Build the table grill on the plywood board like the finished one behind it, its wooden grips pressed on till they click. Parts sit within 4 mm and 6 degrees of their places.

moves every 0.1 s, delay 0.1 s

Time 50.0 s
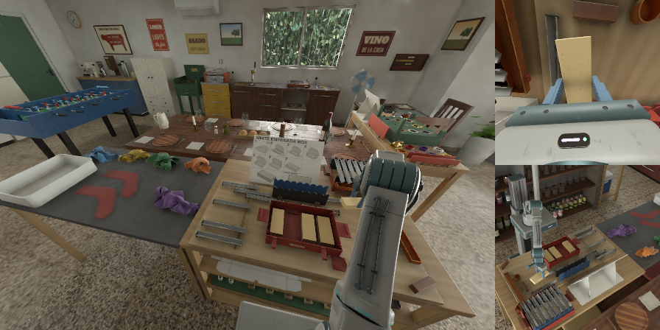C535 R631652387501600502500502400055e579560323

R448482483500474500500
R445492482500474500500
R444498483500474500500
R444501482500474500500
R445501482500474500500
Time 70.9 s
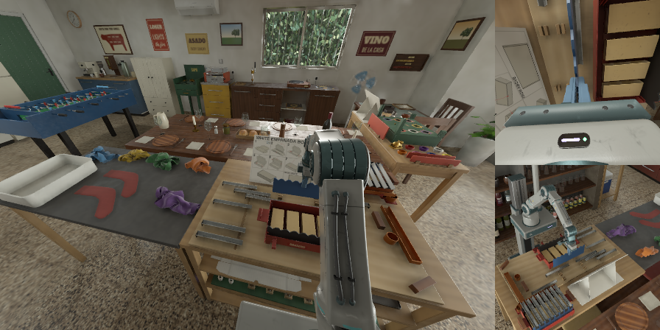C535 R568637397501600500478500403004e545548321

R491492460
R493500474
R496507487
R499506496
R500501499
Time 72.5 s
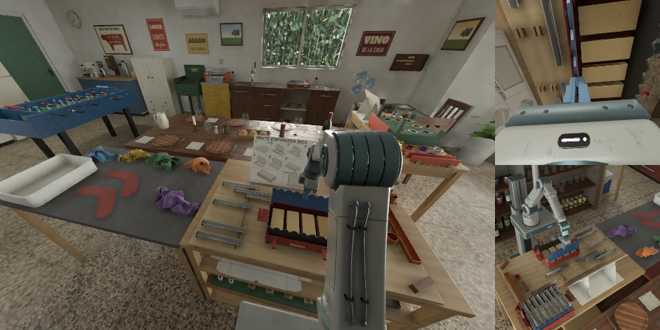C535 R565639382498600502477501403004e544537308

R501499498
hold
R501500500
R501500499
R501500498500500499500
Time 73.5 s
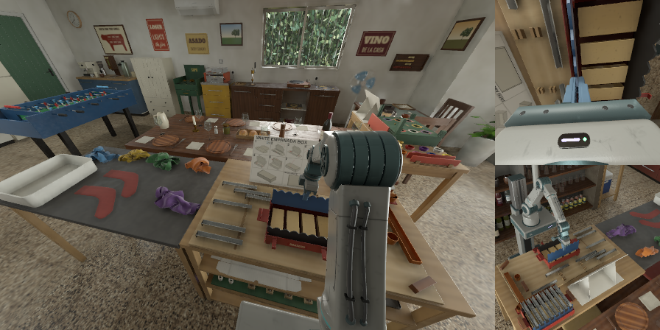C535 R566641382499600501477501403004e544538309

R500498500500500499500
R499499499
R499500499
R499500498
R500501499500500499500
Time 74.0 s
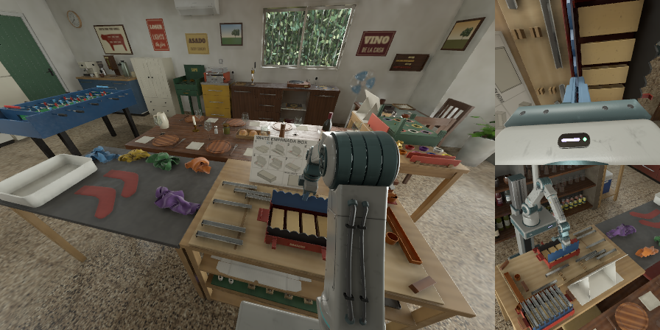C535 R566642382500600501477501403004e544538309

R500502500
R500503500
R500503500
R500502500
R500502500
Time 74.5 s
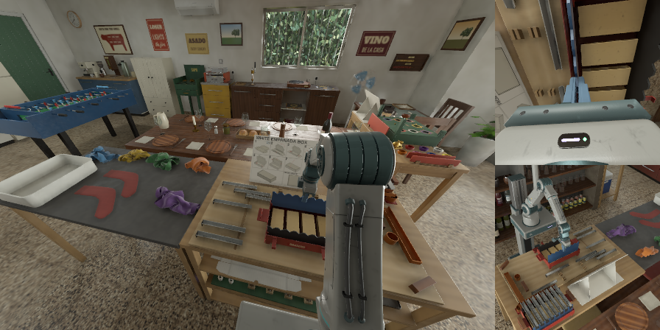C535 R566644382501600501477501403004e543539310

R500503499
R500503499
R500503499
R500503500
R500503500
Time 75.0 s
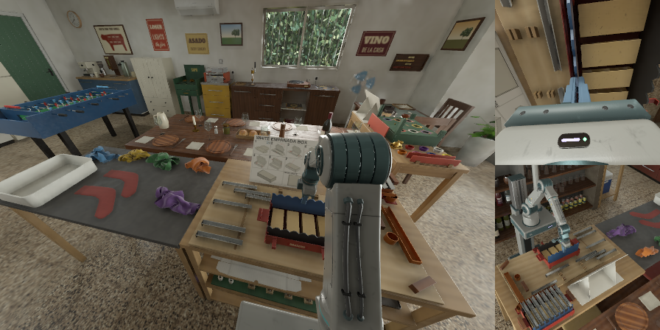C535 R566647382501600501477501403004e544540311

R500502500
R500502499
R500502499
R500503499
R500502500
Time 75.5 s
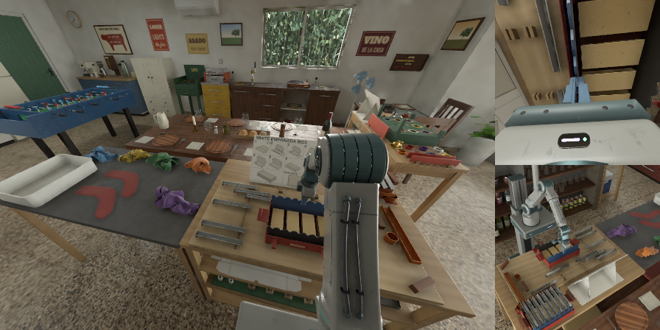C535 R566650382501600501477501403004e544541313

R500501500
hold
R500497499
hold
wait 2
R500500500500500500514
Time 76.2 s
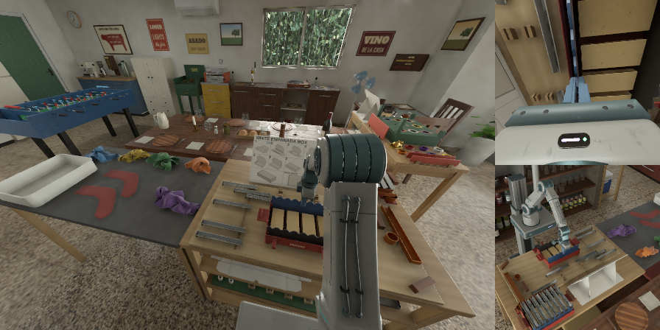C535 R566651382501600501477501403004e544541313

hold
hold
hold
R500497499
R500491499
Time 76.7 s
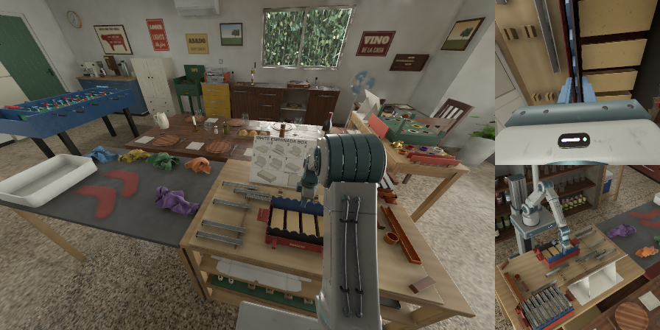C535 R566651383501600501477501403018e544541314

R500486500
R500483500
R502477499
R506469498500498500500
R519470494500494500500
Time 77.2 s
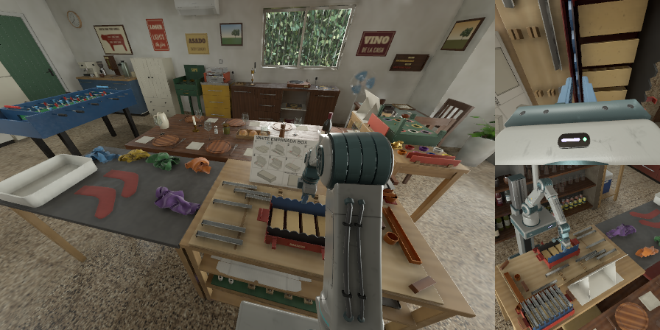C535 R566644382501600501477501403018e544539310

R537480488500487500500
R551493484500480500539
R555502482500474500500
R555508482500471500500
R554511483500470500500
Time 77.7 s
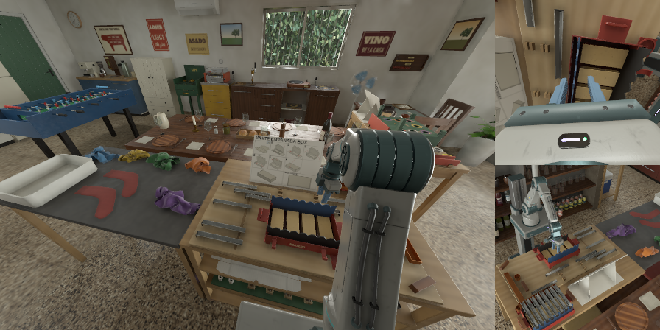C535 R585635376501600501504501400054e552536305

R555512483500471500500
R554512483500471500500
R554512482500470500500
R555513482500470500500
R555513482500471500500
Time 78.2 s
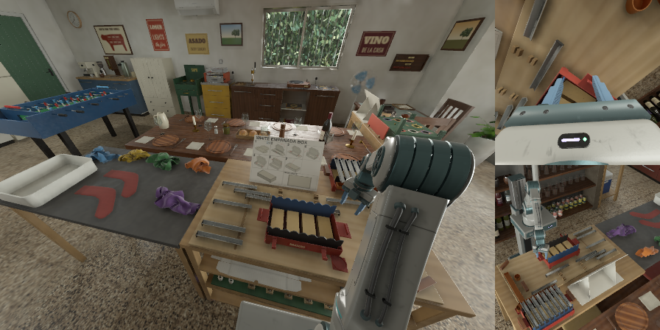C535 R613641366500600501554501416057e568539304

R554512483501471500500
R554512483501470499500
R554513483501470499500
R552513483500474500500
R548512484500479500500
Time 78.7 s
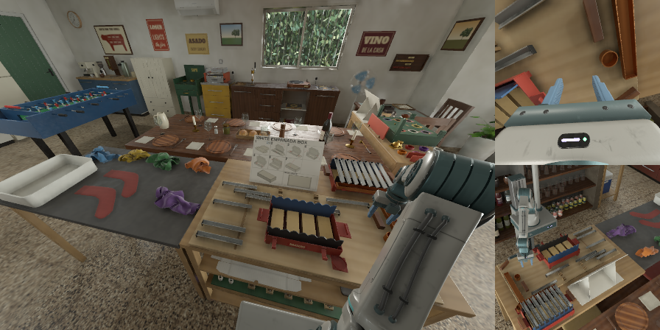C535 R641648357499600501589501455057e587547303

R538513488500485499500
R526514492500491499500
R514511496
R506505498
hold
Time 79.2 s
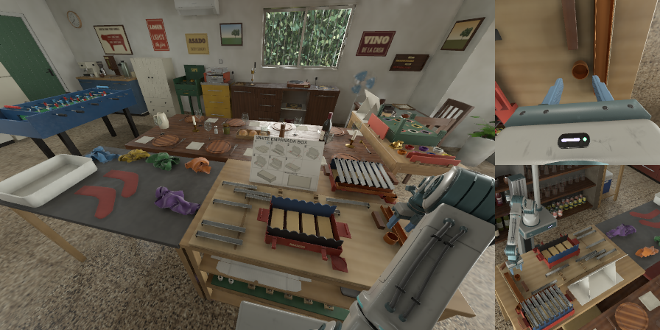C535 R658655351499600500597501478057e599556301

hold
hold
R500511500501500499496
R500521499
R500530499500499499500
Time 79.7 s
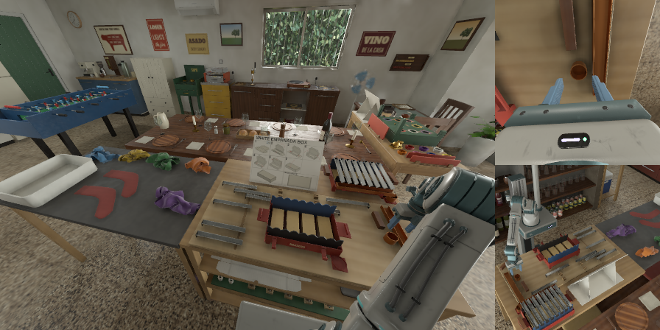C535 R659656351500600501597501477053e599556302

R500531500
R499529500
R500523500
R500516500
R500510500
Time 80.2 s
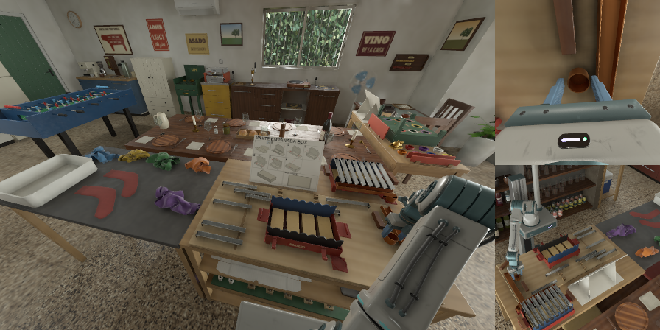C535 R659671351500600501598500478053e603562305

R500505500
hold
hold
R500500500500500500477
hold
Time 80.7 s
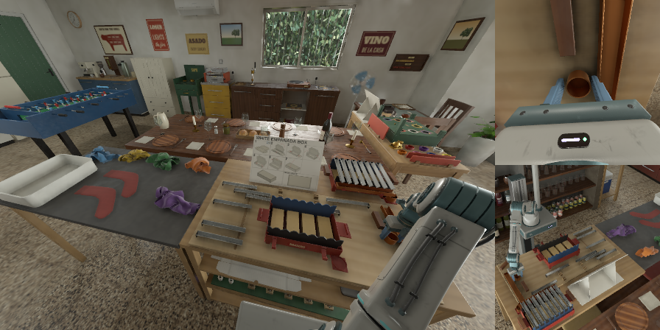C535 R659674351500600501598500478053e603564305

hold
hold
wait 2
R496490498
R489481496
R476473490
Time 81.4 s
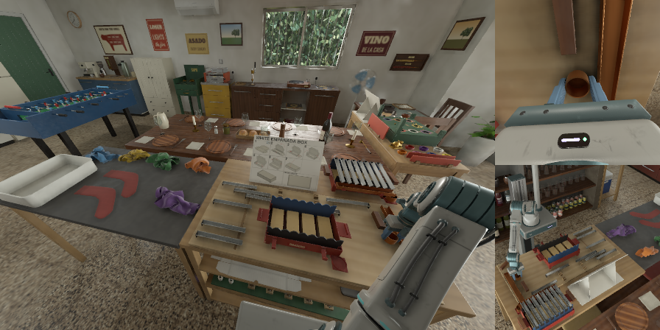C535 R658672350501600501598500478043e603563305

R463472485
R455473482
R452475481500500500500
R451477480
R451477480
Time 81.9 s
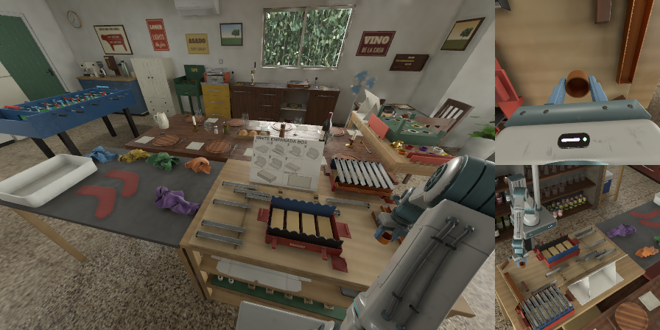C535 R637658342501600502598499478043e589545297

R451478480
R451478480
R450479480
R450480480
R449484479
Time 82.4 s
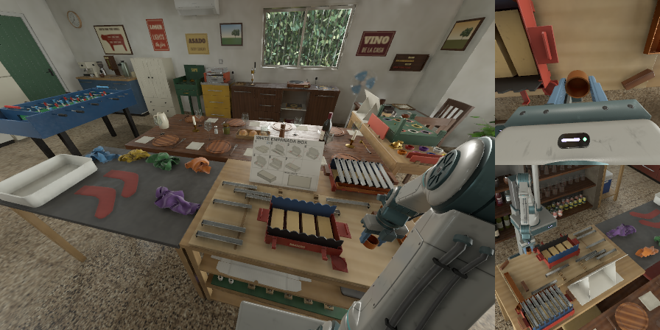C535 R612647332501600502598499478043e569530285

R450490479
R456507482
R466525486
R481537493
R493538497499500500500
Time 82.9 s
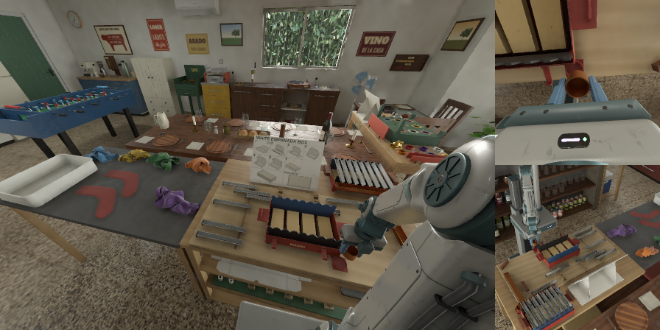C535 R590651324501600501598499478043e556525275

R500532499
R501523500
R500512500
hold
hold
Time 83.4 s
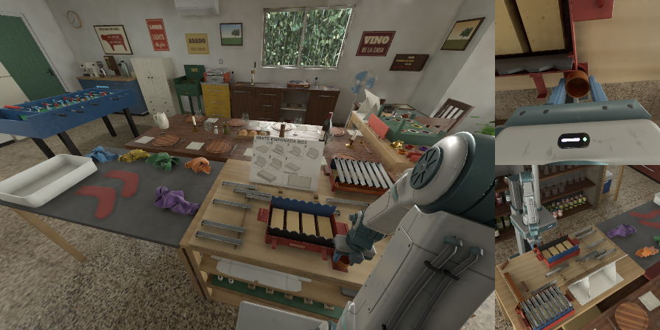C535 R589663323501600501598499478043e563529285

hold
R499503502
R498506504499501501500
R498506503
R500505501
R500504500
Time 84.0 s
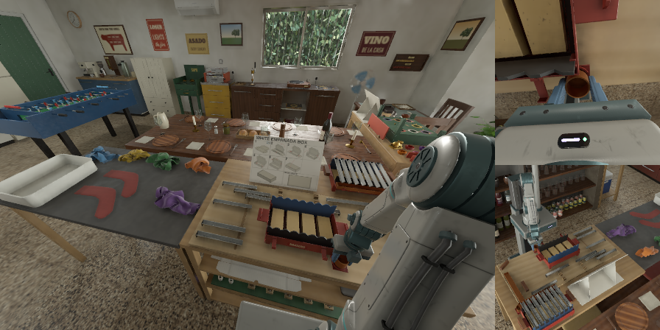C535 R588665324500600500597500478043e564530288

R500504500
hold
hold
hold
R500500500500500500511
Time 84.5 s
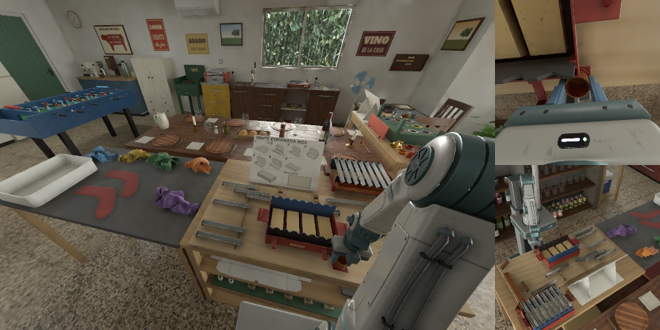C535 R588667324500600500597500478043e565531289

hold
hold
hold
R500497500
R500491500
R500486500
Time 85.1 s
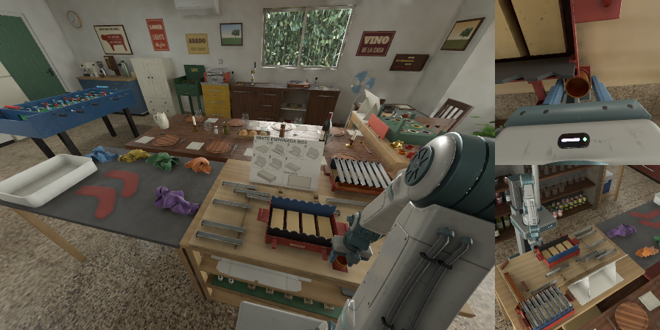C535 R588666324500600500597500478054e565531289

R500483500
R501478501
R503470501
R512466503
R527467508
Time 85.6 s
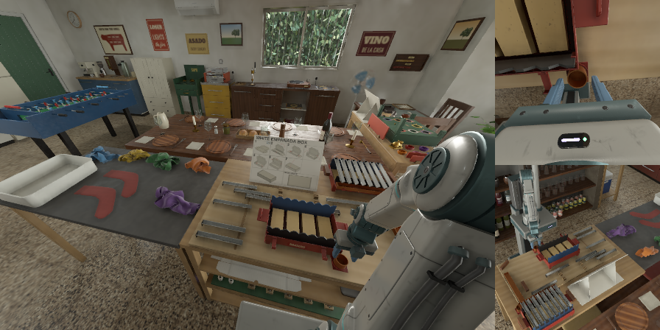C535 R589656325500600500597500477054e560527281

R540475513500500500497
R548485515
R551494516
R552500516e531513517
R552503516
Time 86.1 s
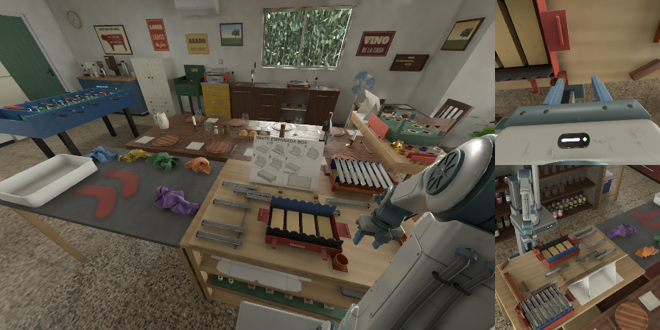C535 R609645330500600500597500477054e565528281

R552504516
R551505516
R551505516
R552505516
R552505516
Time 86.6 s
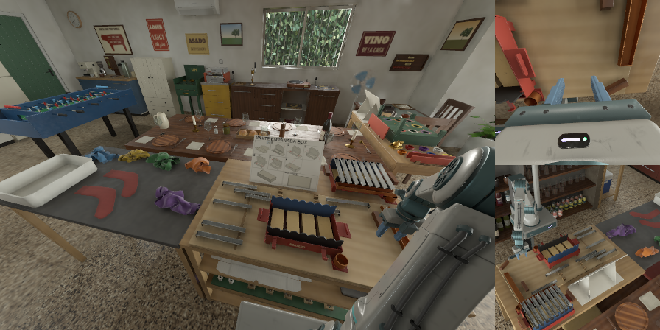C535 R636647338500600499597500477051e582538290

R551505516
R551505516
R549506515
R545506514
R535507511
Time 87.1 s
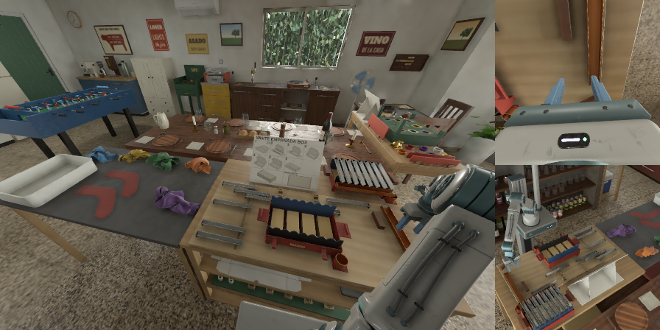C535 R662649346500600499597500477051e599554298

R523510508
R513509504
hold
hold
R500499500
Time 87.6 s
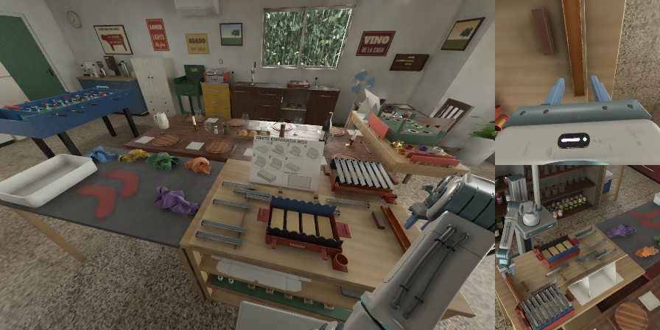C535 R674653349500600499597500477051e606564302

hold
R501505506
R503513516501500500500
R505523525
R506530528
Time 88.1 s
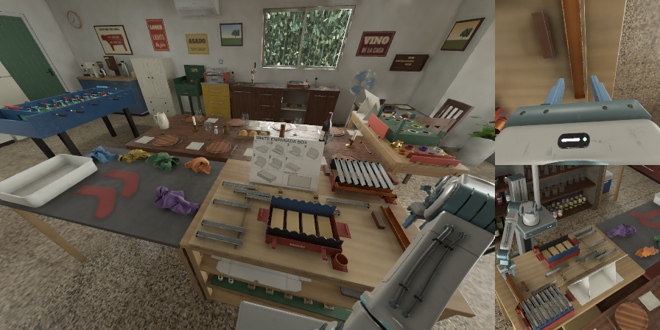C535 R674655352501600500597499477051e607567304

R504532523501499500500
R501531512
R500526503
R500519500
R500512500
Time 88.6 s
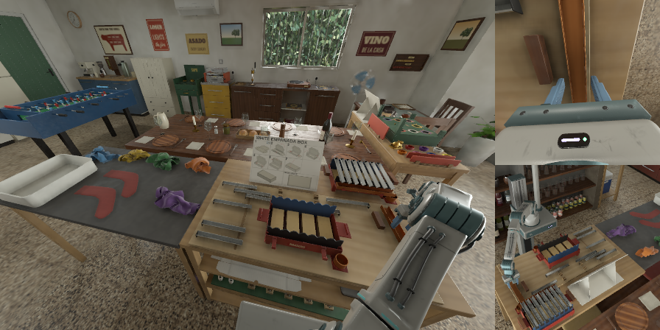C535 R676670361500600501598500478051e611580310

hold
hold
hold
R500500500500500500471
hold
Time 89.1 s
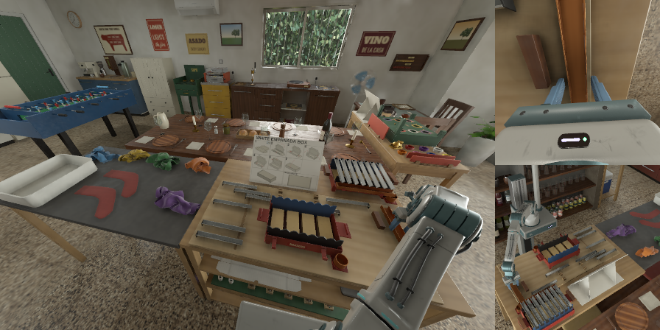C535 R676673361500600501598500478051e612582310

hold
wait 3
R500489500500501500500
R499476499500502500500
R494460498500504500500
R487451497500507500500
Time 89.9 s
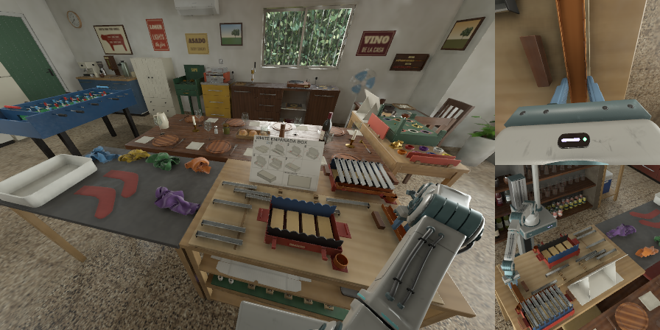C535 R676669361500600501597500477036e611579309

R478449496500511500500
R468453493500515500500
R459463490499517500500
R453472488499518500500
R448481488499519501500
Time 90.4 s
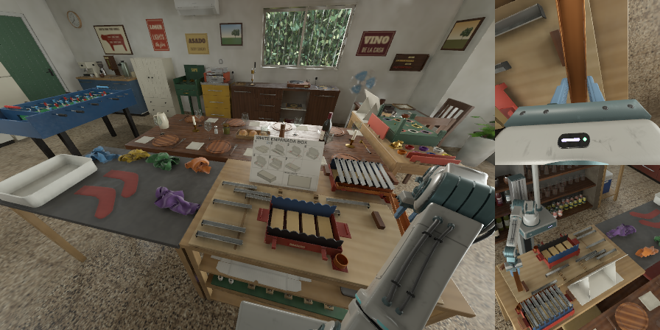C535 R663647358501600501590500456036e598558305

R446487487500519501500
R445491486500519500500
R445493486499519500500
R445493487499519501500
R445493487499518501500
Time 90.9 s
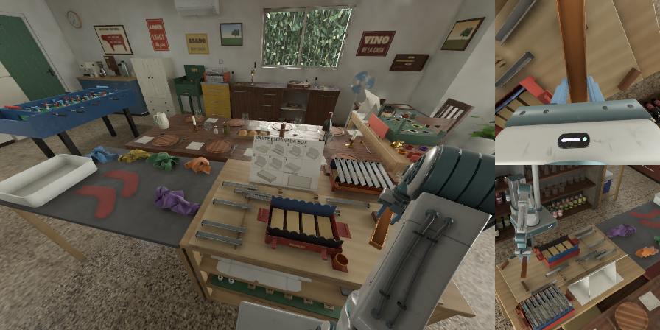C535 R635640352502600501570500428036e578540299

R445493486500518500500
R445493487500518500500
R445493487499519501500
R446493487499519501500
R445493487500519500500
